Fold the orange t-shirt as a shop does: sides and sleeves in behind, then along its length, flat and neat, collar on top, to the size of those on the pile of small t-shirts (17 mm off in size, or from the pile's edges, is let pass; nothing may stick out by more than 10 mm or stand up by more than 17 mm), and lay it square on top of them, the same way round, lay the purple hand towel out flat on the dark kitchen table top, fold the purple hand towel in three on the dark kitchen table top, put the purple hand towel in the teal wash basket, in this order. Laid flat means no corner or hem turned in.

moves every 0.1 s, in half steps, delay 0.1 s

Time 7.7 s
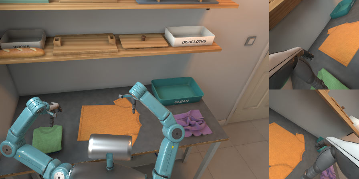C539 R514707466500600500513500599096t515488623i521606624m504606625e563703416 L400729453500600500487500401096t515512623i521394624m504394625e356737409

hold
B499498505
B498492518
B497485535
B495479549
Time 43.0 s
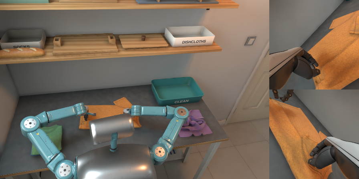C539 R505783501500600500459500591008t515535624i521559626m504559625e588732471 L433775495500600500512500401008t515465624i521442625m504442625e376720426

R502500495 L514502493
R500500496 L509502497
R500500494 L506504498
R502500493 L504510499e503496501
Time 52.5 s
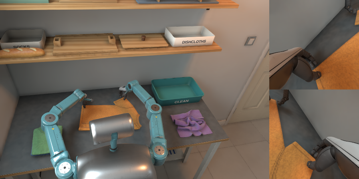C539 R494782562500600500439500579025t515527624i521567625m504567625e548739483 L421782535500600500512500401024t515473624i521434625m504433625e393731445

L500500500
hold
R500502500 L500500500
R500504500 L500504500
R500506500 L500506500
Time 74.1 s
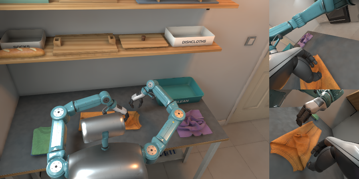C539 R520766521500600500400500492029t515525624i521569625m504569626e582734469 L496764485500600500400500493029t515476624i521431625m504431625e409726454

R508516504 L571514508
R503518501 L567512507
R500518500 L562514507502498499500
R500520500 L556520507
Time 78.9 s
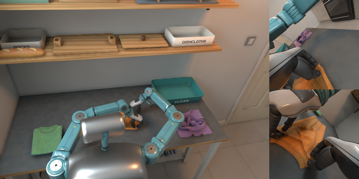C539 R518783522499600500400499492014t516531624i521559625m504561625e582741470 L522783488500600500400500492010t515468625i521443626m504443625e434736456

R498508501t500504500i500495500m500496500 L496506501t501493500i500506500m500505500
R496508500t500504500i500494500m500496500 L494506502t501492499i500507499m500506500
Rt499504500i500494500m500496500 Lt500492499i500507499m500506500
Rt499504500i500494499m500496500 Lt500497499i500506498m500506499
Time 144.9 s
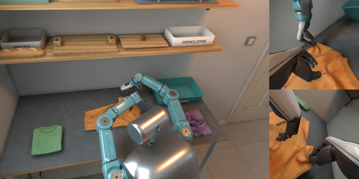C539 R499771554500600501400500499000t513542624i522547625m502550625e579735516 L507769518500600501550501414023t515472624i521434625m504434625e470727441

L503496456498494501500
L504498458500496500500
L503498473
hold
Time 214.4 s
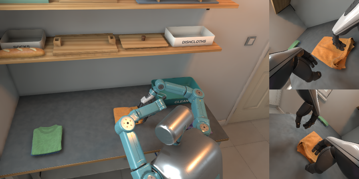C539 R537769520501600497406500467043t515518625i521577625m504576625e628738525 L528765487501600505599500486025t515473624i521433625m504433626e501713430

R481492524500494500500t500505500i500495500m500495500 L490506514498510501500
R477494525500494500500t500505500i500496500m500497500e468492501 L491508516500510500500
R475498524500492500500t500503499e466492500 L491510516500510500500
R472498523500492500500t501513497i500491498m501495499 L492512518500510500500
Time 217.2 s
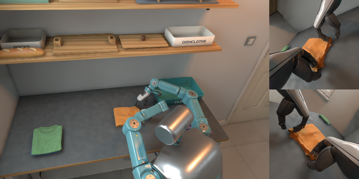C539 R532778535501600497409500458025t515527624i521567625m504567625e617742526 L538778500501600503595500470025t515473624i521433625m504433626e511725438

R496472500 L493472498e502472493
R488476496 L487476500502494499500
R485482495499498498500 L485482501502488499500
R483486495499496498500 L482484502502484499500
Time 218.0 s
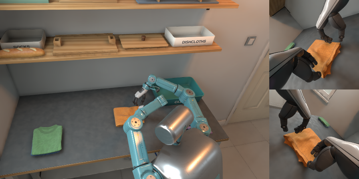C539 R526769533502600495411500455025t515527624i521567625m504567625e610738525 L532769501501600505599499486025t515473624i521433625m504433626e512720437

hold
hold
hold
R501510504502504499500t500497500i500503500m500502500 L504510499498500501500t500503500i500497500m500498499
R504520505503506501500 L506520500496500501500
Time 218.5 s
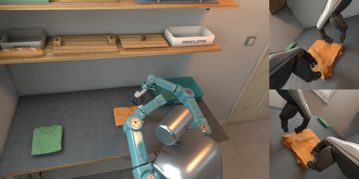C539 R526769533502600496410500456025t515527624i521567625m504567625e610738525 L532769501501600505599499487025t515473624i521433625m504433626e512720437

R506528504503506501500i500502500m500502500 L506528500i500498500m500498500
R505532502 L506532500
R505530502 L506530500
R505526502e507504502 L504528500
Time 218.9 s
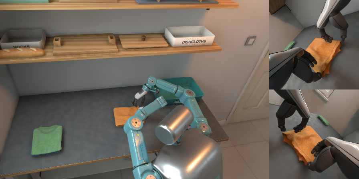C539 R527774534502600497409500459030t515524624i521569625m504569625e612740525 L533774501501600504599500487030t515476624i521431625m504430625e513723438

R502522499 L502524499
R499516498 L500518500
R498512501 L500512500
R498508501 L497508499
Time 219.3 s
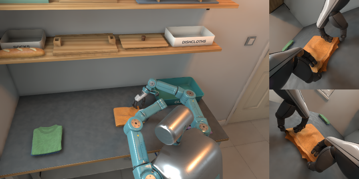C539 R527779534502600497409500459030t515524624i521569625m504569625e613742526 L533780501501600504599500487030t515476624i521431625m504430625e513726439

R496506500 L496504500
R494504500 L494502500
R494502500 L492502501
R493500498 L492502501
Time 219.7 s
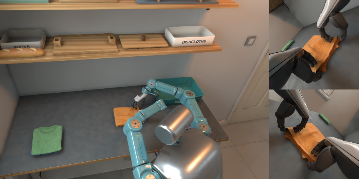C539 R526780534502600497409500459030t515524624i521569625m504569625e612742526 L533780501501600504599500487030t515476624i521431625m504430625e512726439

R493502498 L494504502
R496506501 L498506501
R500508500 L500506500
R500508500 L500506500
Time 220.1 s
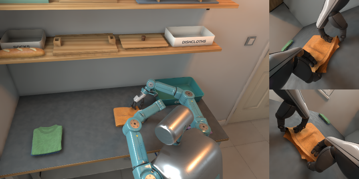C539 R525781534502600497409500459030t515524624i521569625m504569625e611742525 L531781501501600504599500487030t515476624i521431625m504430625e511727439

hold
hold
hold
R500504500 L500504500
R500506500
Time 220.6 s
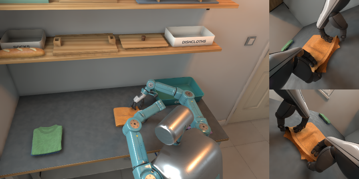C539 R525782534501600497409500459030t515524624i521569625m504569625e611743525 L532782501501600504599500487030t515476624i521431625m504431625e511727439

Rm500501500 L498504501
R501506502
L500506500
R500506500
Lm501499501
Li500499501
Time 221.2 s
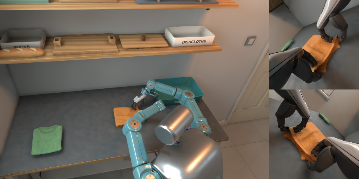C539 R525782534501600497409500459029t515524624i521569625m504569625e612743526 L531782501500600504599500487030t515476624i521431626m505431625e511727439

Li500498501
R501506502
Rm500502501 Li500498500m500499501
Ri500502500
R501506502498500501500 L501506502499500503500
R503508501496500506500i500502501m500502501 L501508502501498508500m499498500
R503510501493500511500 L503508501502498512500
R503510501494500513500 L503508501501500515500
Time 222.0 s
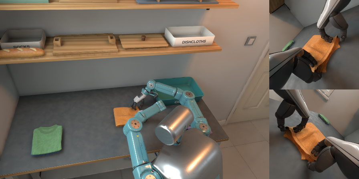C539 R525782534497600495409496459030t515524624i521569625m504570625e614745526 L532782501496600505599505488030t515476624i521431625m504431625e514728440

R503510501494500513500 L500506500500500513500i500498500
R501508502493500511500 L497504499m500498501
R501508502496500508500m500501501 L496504500501500502500
hold
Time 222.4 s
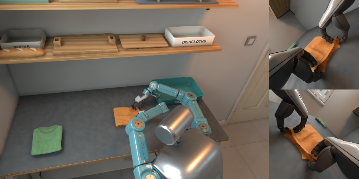C539 R525783534488599491410485459030t515524624i521569626m504570625e617748526 L532783501489599505599512487030t515476624i521431625m504431625e516728440

Rm500501501
Lm500498502
Li500498501
R497508499t500504501i500494500m500495500 Lt500496500i500503500m500504500
R495508498i500493500m500494500 L494504502i500504500m500505500
R495508498t500505500i500493500m500494500 Lt500496500i500505500m500505500
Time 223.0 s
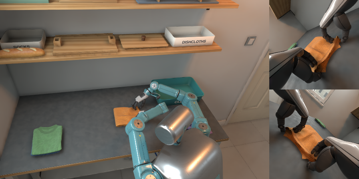C539 R525783534487599491410484459028t515525625i521567626m504568626e617748526 L531783501488599505598512487026t515474624i521432625m504433625e515728440

R495508498t500507499i500492499m500494499 L494506502t500497500i500504500m500505500
R496508500t500507499i500492499m500494499 L494506500t500497500i500504500m500505500
R497508499i500492499m500494500 L494506500t500496500i500505500m500505500
R497508499t500504500i500493499m500495500 L496504501i500504500m500505500
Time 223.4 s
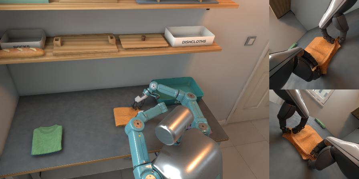C539 R524783533487599491410484459014t515532624i521560626m504561625e616748526 L530783501488599506598512488017t515471624i521438625m504439625e515728440

R497510499t500504500i500493499m500495500 L496506501t500496500i500504500m500504500
R498510501t500504500i500493499m500494499 L496506501t500496500i500505500m500505500
R498508501t500505500i500493500m500495500 L496506501t500496500i500505500m500505500
R497510499t500505500i499499500m500495500 Lt500495500i500505500m500505500
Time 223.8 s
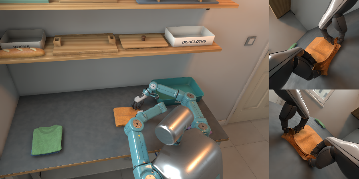C539 R523783533486599491410484459006t515535625i522556626m504557625e616748526 L529783501488599506598512488010t515468624i521442625m504443625e514727440

R497510499t500506500m500494500 L498506501t500495500i500506500m500505500
Rt500503499i500497499m500499499 L498508501t499494500i500506500m500500499
Rt501516494i499486496m500494497 L498508501t499493500i500507499m500499500
R500510500t503528487i498478491m501490494 Li500507498
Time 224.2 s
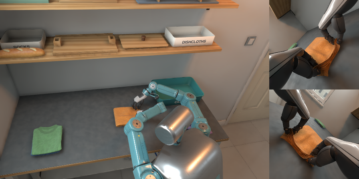C539 R523782533487599491410484459003t516536625i521555626m504554626e615748526 L528782501488599506598512488004t516465625i521447626m504446625e514727440

Rt504536482i497473487m501487494 L500506500t501483494i498512495m500506498
Rm501488494 Lt502470487i497520491m500511496
R501508502 Lt504462480i496526487m501514494
hold
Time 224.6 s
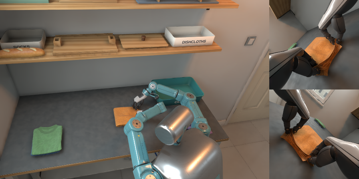C539 R523782533487599491410484459000t516539625i521552626m505551625e615748526 L528782501489599506598512488000t515463625i521449626m504448624e514727440

Lt504462481
Li496525487
hold
Lt504461480i496526486
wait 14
R500502500 L499498503
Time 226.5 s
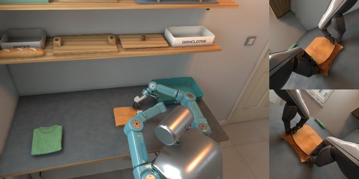C539 R523782533487599491410484459000t516539624i522552626m506551624e615748526 L528782501489599505599512488000t516463625i522450626m506450624e513727440

R500494500t502527486i498480490m499495496 L499492503t503469485i497520490m499506496e498504501
R500492500498496501500t500507496i499498498m498507500 L500490500499506503500t500490495i499501498m499493500e494506500
R501492502498490505500t499486500i500516499m499513500 L499492498500510506500t499511499i500484500m498480501e494504500
R501492502496488508500t499481501i500518500m499518501 L502494499501512508500t499517500i499479500m499483501
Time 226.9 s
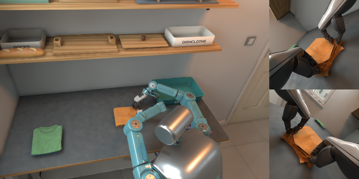C539 R523781533487599490411484458000t515540623i521555626m504555624e615748526 L528781501487599505598513485000t516462624i521447626m505446624e513728440

R503494501498486505500t500479501i500520499m500516501 L504494499501514508500t500520500i499479499m499484501
R503496503498486505500t500490500i500509499m500509501 L504494499501514508500t500510500i500490499m500493500
R504496505498486507500t500498500i500502500 L504494499501514508500t500503500i500498500
R504496505498486507500 L506496498501514508500t500499500
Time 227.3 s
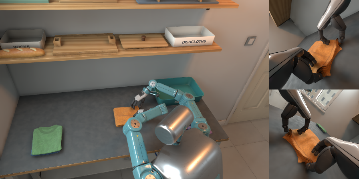C539 R523780533483598486417479449038t515520624i521574625m504572625e613749525 L529779501482598508595519475038t515480624i521426625m504428625e512727439

R504496505496486506500 L508498497501514508500e490504497
R507498506496488506500 L507498495501514508500e489512500
R507498508498488505500 L507500495500514506500
R507498508498488505500 L508498497500514506500
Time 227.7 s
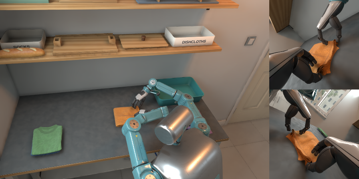C539 R524779535480596482424473441036t515521624i521573626m504573625e610750525 L530779500477597511590526464036t515479624i521427625m504427625e510727439

R507500506498488505500 L508498497501512508500
R507502508498488505500 L508500497503512508500
R507500506500490504500 L507500495502510506500e494508500
R503500503499494503500 L503500497499506503500
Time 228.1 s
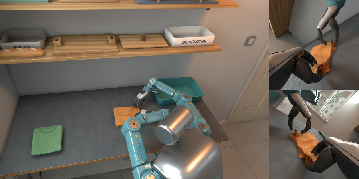C539 R526779536478595479430469436036t515521624i521573626m504573625e608750525 L532778500473595514585530458036t515479624i521427625m504427625e510726438

L502502499
L500502500500500500500
hold
hold
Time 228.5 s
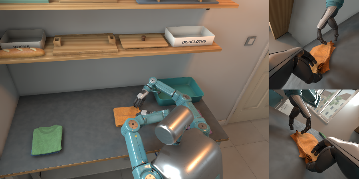C539 R526779536477595478431469435036t515521624i521573626m504573625e607751525 L532778500472595514584531456036t515479624i521427625m504427625e509728438

R500502500 L500502500
R500504500 L500504500
R501506502 L501508502
R501506502 L501510502
R500508500 L500508500
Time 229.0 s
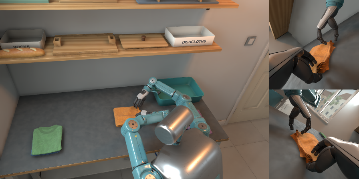C539 R526779536478595478431469435036t515521624i521573626m504573625e607751525 L532779500473595514584531456036t515479624i521427625m504427625e509728438

R500508500 L500508500e496516501
R500506500 L500508500e494522502
L500506500e494516500
R500504500 L500504500e496508500
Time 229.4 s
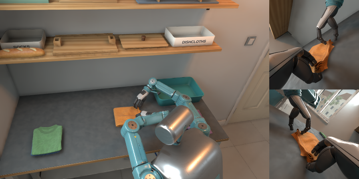C539 R526781536477595478431469435036t515521624i521573626m504573625e607751525 L532781500473595514584531456036t515479624i521427625m504427625e509731439

R500502500 Le497502499
hold
hold
hold
R497502499 L500502500
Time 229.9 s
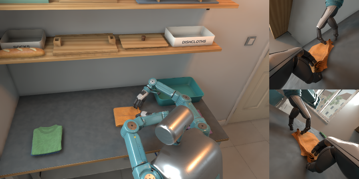C539 R526781536478595478431469435036t515521624i521573626m504573625e607752525 L532781500473595514584531456036t515479624i521427625m504427625e508732439

R497504499 L498504501
R499506498
R500506500
R498508501 L498504501
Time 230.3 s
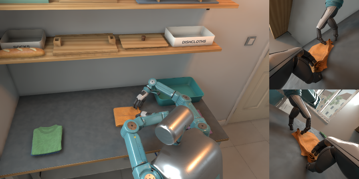C539 R526782536477595478431469435036t515521624i521573626m504573625e607752524 L532782500473595514584531456036t515479624i521427625m504427625e508732439

hold
hold
R497508497t500505500i500494500m500495500 L496504501t500496500i500505500m500504500
R496508495 L495506504
R493510494i500493500m500495500 L493506505i500506500m500504500
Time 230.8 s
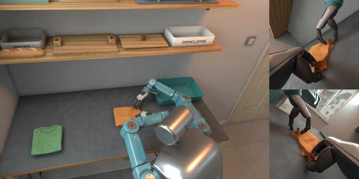C539 R526782536478595479431469435030t515524624i521568626m504569625e607752524 L532782500473595514584530456031t515477624i521431626m504430625e508732439

R493508494t500505500i500493500m500495500 L491506503t500496500i500506500m500504500
R493508494i500493500m500495500 L491506503i500506500m500504500
R492510495t500504500i500493500m500495500 L491506505t500496500i500506500m500504500
R492510495t500505500i500493500m500495500 L491508505t500496500i500506500m500504500
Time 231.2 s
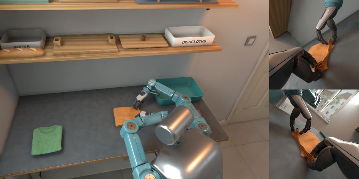C539 R525782535478595479431469435020t515527624i521561626m504564626e607752524 L531782500473595514584530456024t515475624i521437626m504434625e508733439

R493510494i500493499m500495500 L491508503t500496500i500506500m500504500
R493510494t500505500i500492499m500494500 L491508503t500496500i500506499m500505500
R492510495t500505500i500493499m500494500 L491508505t500495500i500507499m500505500
R492510495t500505500i500494500m500494500 L491510505t500495500i500506500m500505500
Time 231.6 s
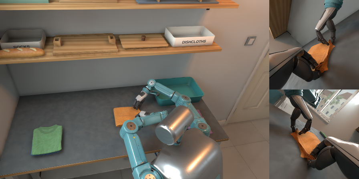C539 R524782534478595478431469435007t515532625i521552626m504557626e606753524 L530782501473595514584530456013t515471624i521445625m504440625e507733439

R493512494t500506500i500494499m500494500 L489510504t500495500i500505500m500505500e494514500
R494512496t500507499m500493499 Lt500495500i500506499m500505500e491518499
Rt500508499m500493499 L493510505t500494500i500505499m500506500
R495514498t501511497i499494498m500496498 Lt500493500i500504499m500506500
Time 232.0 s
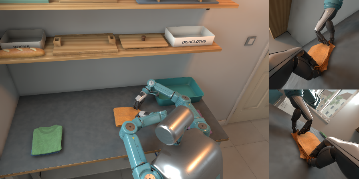C539 R523782533477595479431469435002t515533625i521550626m504552627e606753524 L529782501473595514584530456006t515469625i521450626m504445626e506735439

Rt502524491i498485493m501492495 Lt500492499m500507499e498512501
R497512499499500498500t504536484i497477489m501488493 Lt500494498m500503498
R497512499t504538482i496475487m501487493 Lt502481494i499511496m501507496
L496510501t503469488i497519491m501511494
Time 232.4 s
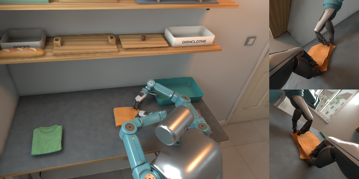C539 R523782533477595479431469435000t516535625i522549625m505551626e606753524 L528782502473595514584531456003t515467625i522450625m504447626e506736439

Rt504539481m501487493 Lt505462482i496524487m501514493
Ri496475487
hold
Lt504463482i496525487
hold
Rm501487493 L498508501
R498504501 L498500501
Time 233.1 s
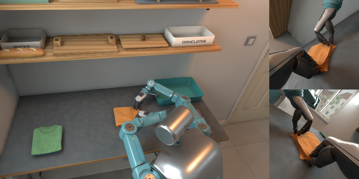C539 R523782533477595478431469435000t515535625i521549625m504550626e606753524 L528782502472595514584531456001t515465625i522450625m505449625e506736439

R497494499501500497500 L498490501499500498500t504462482
R497482499 L498480501
R497474499504500499500 L497472499499500498500
R497472497503500497500 L497470499499500496500
